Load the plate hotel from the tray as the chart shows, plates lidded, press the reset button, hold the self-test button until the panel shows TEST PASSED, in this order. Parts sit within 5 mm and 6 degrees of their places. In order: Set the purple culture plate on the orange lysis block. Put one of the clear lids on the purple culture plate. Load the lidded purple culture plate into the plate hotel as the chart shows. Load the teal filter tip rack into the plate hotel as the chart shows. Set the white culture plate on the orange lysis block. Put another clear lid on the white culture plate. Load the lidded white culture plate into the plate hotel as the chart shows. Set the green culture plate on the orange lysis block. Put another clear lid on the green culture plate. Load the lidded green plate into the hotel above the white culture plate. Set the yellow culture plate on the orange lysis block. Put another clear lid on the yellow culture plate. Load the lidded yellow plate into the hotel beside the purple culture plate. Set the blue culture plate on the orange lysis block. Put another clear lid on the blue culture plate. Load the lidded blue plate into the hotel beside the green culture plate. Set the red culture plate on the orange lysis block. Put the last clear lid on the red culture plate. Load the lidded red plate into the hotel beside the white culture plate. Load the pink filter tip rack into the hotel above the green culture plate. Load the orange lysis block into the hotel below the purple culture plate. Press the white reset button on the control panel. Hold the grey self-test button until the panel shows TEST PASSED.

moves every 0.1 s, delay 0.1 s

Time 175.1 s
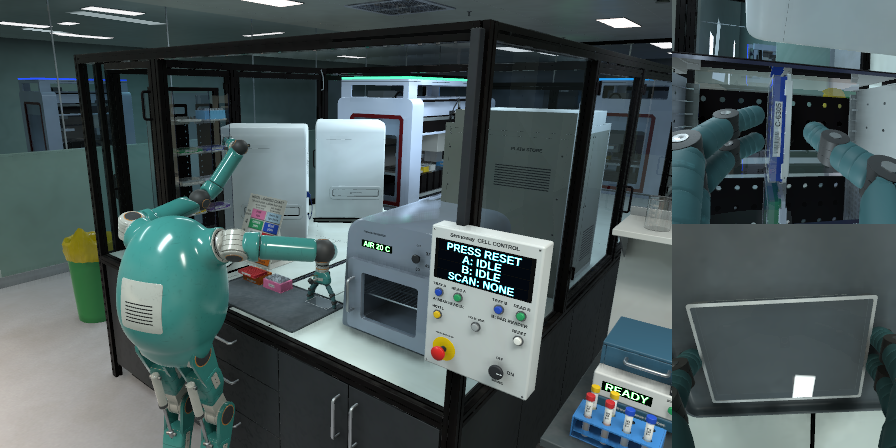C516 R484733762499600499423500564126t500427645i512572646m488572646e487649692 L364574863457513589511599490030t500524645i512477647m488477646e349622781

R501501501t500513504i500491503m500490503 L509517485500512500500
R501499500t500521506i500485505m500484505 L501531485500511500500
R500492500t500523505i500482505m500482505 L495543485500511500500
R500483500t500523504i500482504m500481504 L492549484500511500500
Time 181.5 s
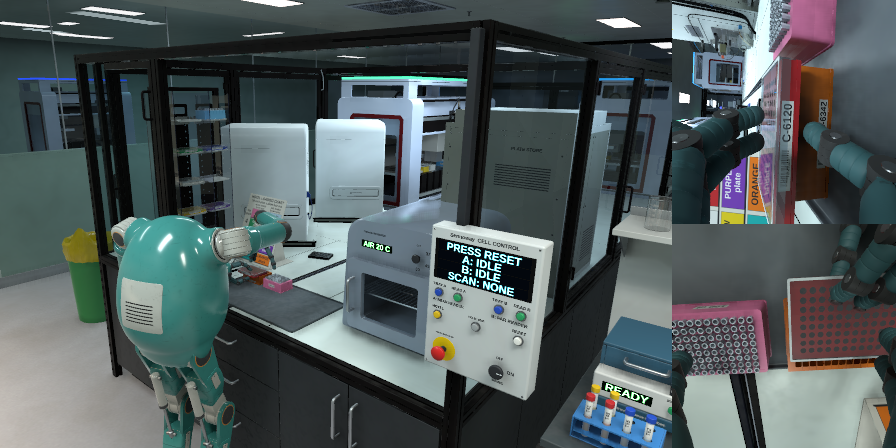C516 R413708818500600501424500565126t500420642i512579644m488579644e441647750 L391721820587524544483597481030t500524645i512477647m488477646e278711754

R536497476 L500500500
R527497482
R518498489
R509500495
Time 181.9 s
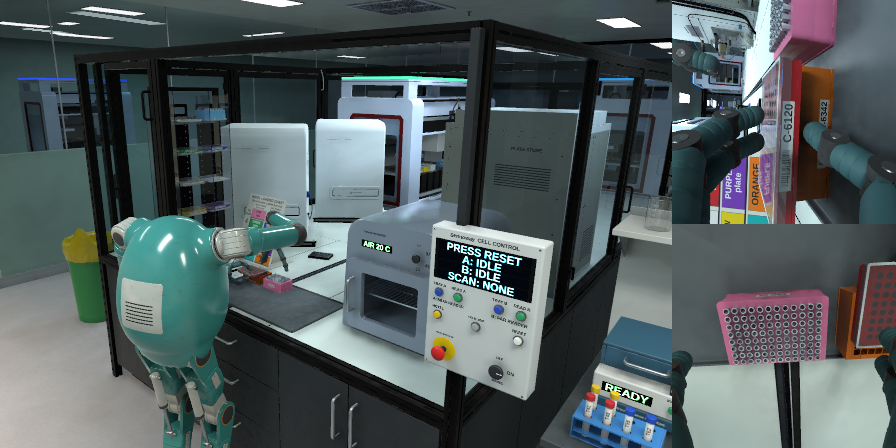C516 R427707808500600501424499565126t500420642i512579644m488579644e459647739 L391721820587524544483597481030t500524645i512477647m488477646e278711754

hold
hold
hold
R500507501t500504502 L500500500501500499500t500496500i500506499m500504500
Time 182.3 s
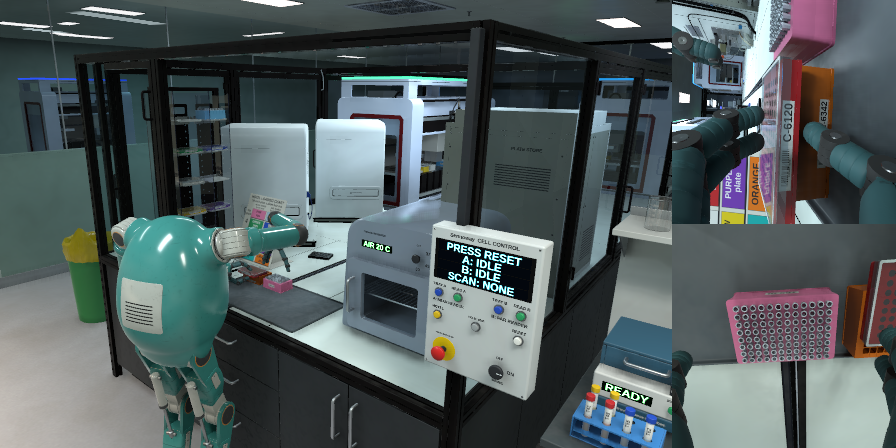C516 R428707808500600500424499565126t500420642i512579644m488579644e459647739 L391721820587524544483597481030t500524645i512477647m488477646e278711754

R501516501t500510505i500496502m500496502 L500501500502500499500
R502526502t500504503i500497502m500497502 L500502500502500498500t500496500m500504500
R502529503t500505502i500497501m500497501 L500501500502500498500t500496500i500505500m500504500
R501526502t500511503i500492503m500492503 L499501500502500498500t500496500i500504500m500504500
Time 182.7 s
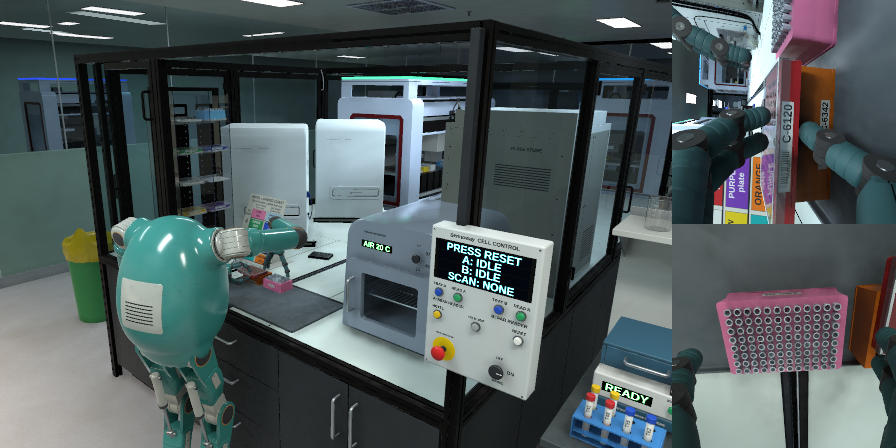C516 R429715808500600500424500565126t500426646i512576645m488577645e458650739 L392722820587521545485598483021t500520645i512482646m488481646e277711754

R501522500t500500499i500498501m500498501 L499500500502500498500t500496500i500504500m500504500
R501517500t500495498 L500501500t500496500i500505500m500505500
R500515500i500503500 Lt500501500i500501500m500501500
R500509500m500501500 Lt500496498i500504498m500504498
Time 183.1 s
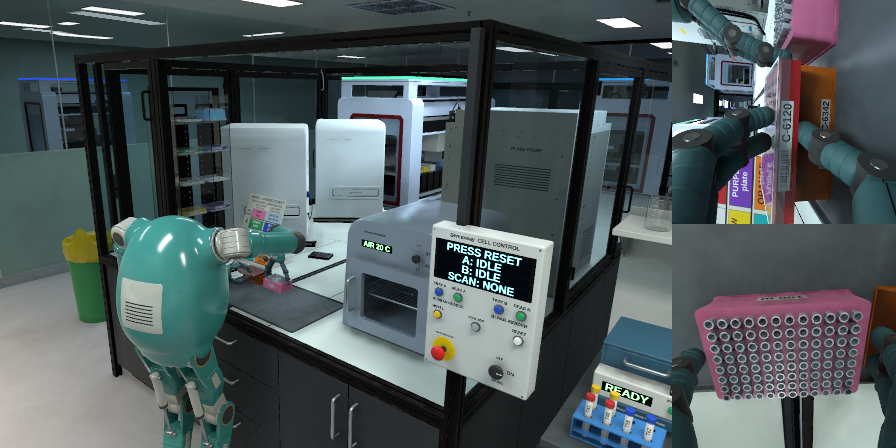C516 R429724808499600500424500564126t500427646i512574646m488574646e457655739 L391722820587518545487598486015t500517646i512485647m488483647e277711754

Lt500489495i500509496m500509496
Lt500482492i500513494m500514494
Lt500482492i500514494
Lm500514495
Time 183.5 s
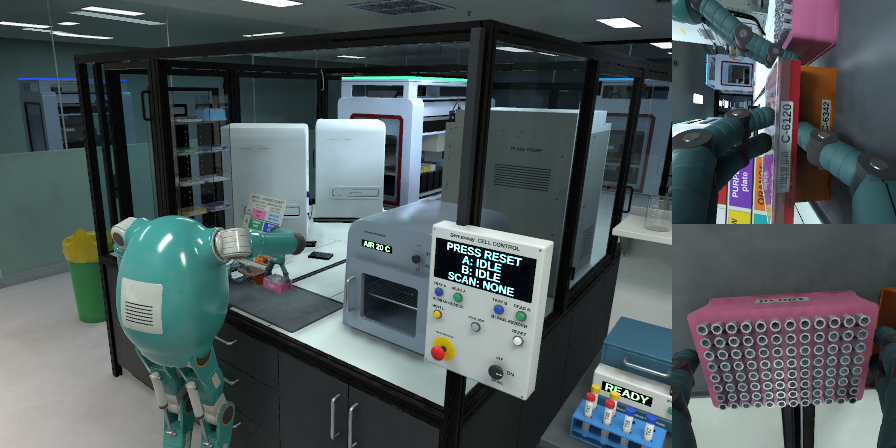C516 R429726808500600500424500565126t500424645i512575647m488575646e456657739 L391722820587518545487598486012t500514644i512486646m488484646e277711754

Lt500484493
Le497497505
Le495494508
Le495494508
L500500500e495494508
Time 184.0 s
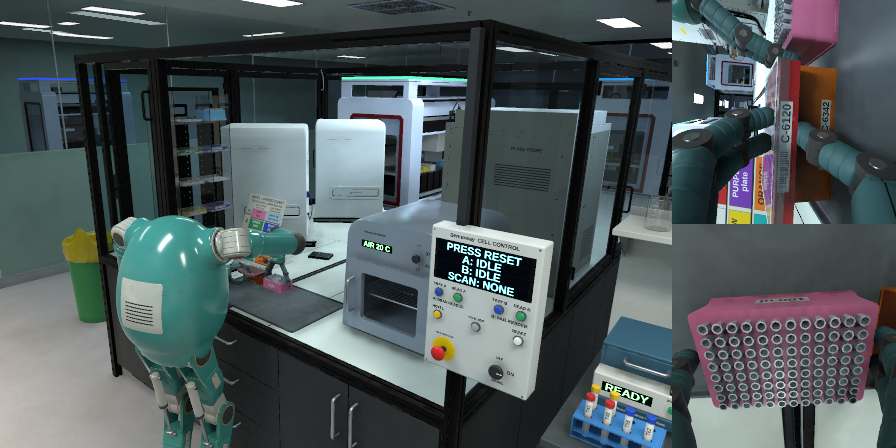C516 R429726808500600500424499565126t500424645i512575647m488575646e456656739 L391722820587518545487598486012t500514644i512486646m488484646e275709756

L499494499501500499500e496497504
L498486498503500498500
L498475499503495497500
L498466502502489498500e518519472
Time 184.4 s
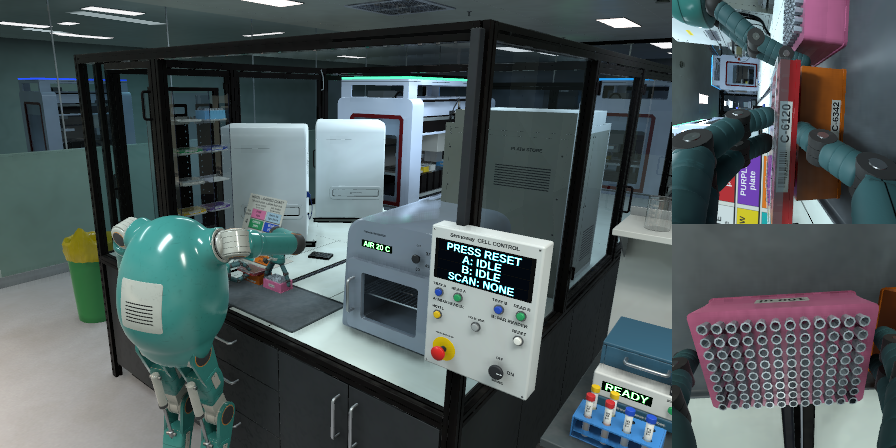C516 R429726808500600500424500565126t500424645i512575647m488575646e457657739 L391718820587515547489599488012t500514644i512486646m488485646e274708757

L498462505501485499500e530521467
R500500500 L497461507501482500500
L497461508501481500500
L497461508500481500500
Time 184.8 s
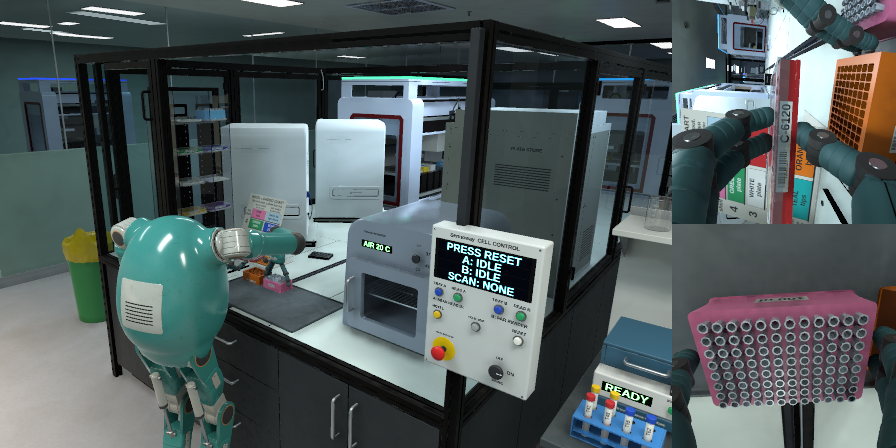C516 R429726808500600500424499565126t500424645i512575647m488575646e456656739 L389701822574513566493599488012t500514644i512486646m488485646e286717743

L497461508500481500500
L497461508500481500500
L498460508500481500500e550492494
L499460508500481500500e540488508
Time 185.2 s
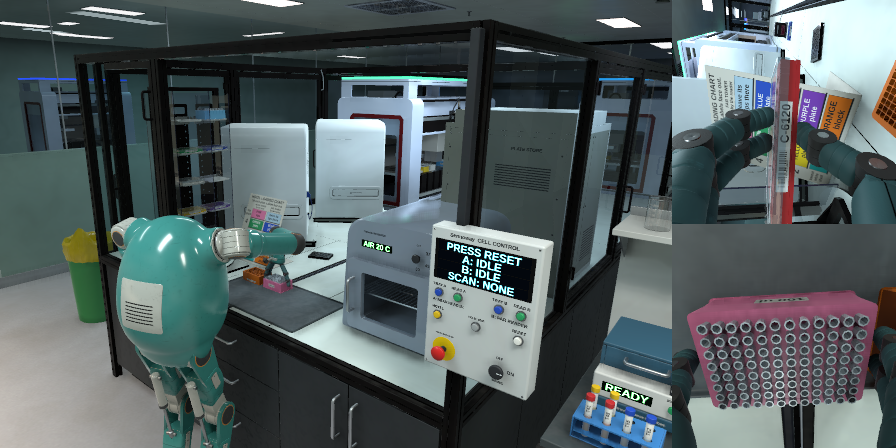C516 R429726808500600500424500565126t500424645i512575647m488575646e456657739 L387684827553514584497599486012t500514644i512486646m488485646e310718734

L499459508501481500500e532485522
L499457509501481500500e529481530
L498456511500481500500e528476536
L499453511500481500500e532470535
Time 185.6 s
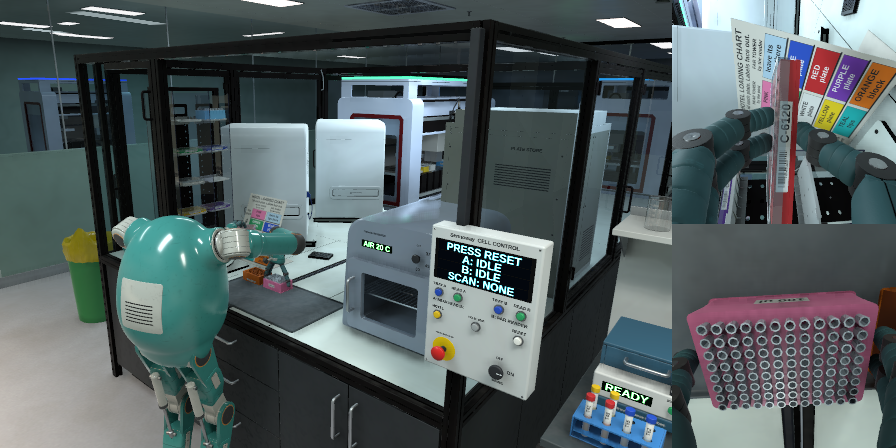C516 R429726808500600500424500565126t500424645i512575647m488575646e457657739 L385666831526513596501599486012t500514644i512486646m488485646e325712742

L499452513500482500500e530464537
L498451514500482500500e530459537
L497449515500482500500e532455531
L499450515500483500500e531452525
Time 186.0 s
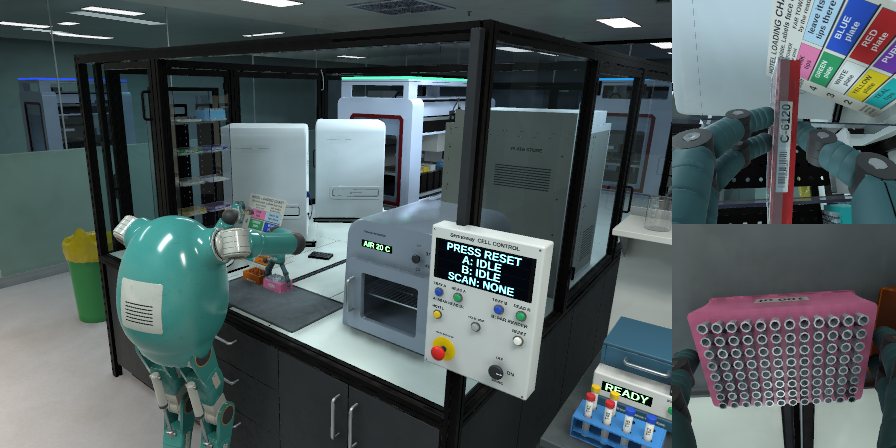C516 R429726808500600500424500565126t500424645i512575647m488575646e456657739 L383641838495514599506599487012t500514644i512486646m488485646e342691762

L500447515501483500500
L499448516500483500500
L495450519500484500500
L491452521500484500500
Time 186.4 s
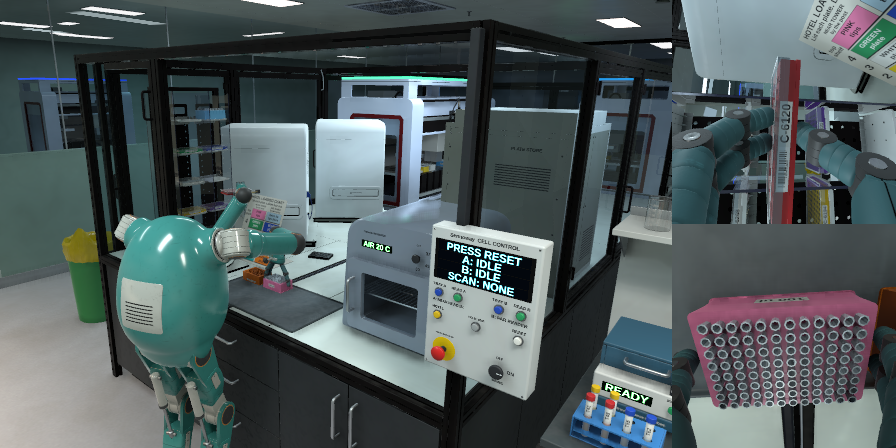C516 R429726808500600500424500565126t500424645i512575647m488575646e456657739 L382621844473514595509599488012t500514644i512486646m488485646e351673769

L484463524500487500500
L477474527500490500500
L477484525500493500500
L483490518501496500500
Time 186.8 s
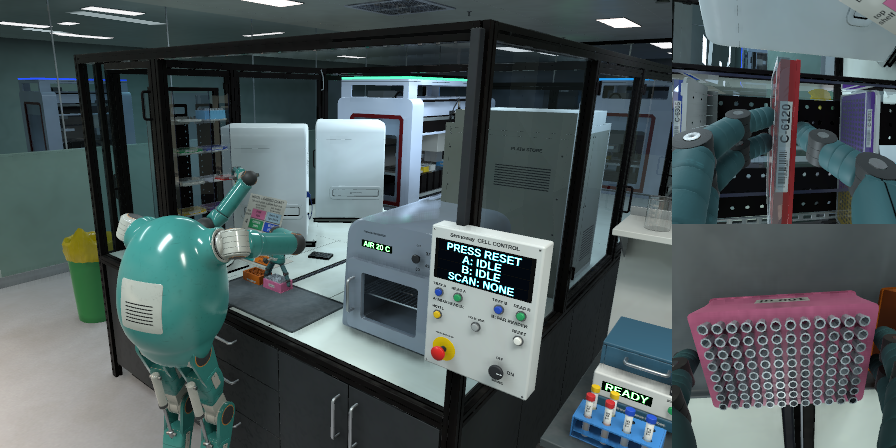C516 R429726808500600500424500565126t500424645i512575647m488575646e456657739 L374607855455514588511599490012t500514644i512486646m488485646e354652777

L491495509501498500500
hold
L500499500
hold
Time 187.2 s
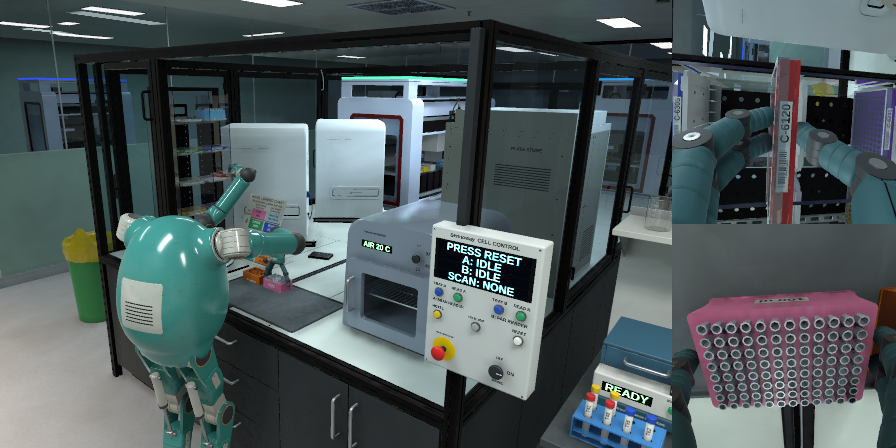C516 R429726808500600500424500565126t500424645i512575647m488575646e456657739 L370605859452513587511599491012t500514644i512486646m488485646e352648779

hold
L496502504500500501500
L491504510
L484506517500499501500
L478508522
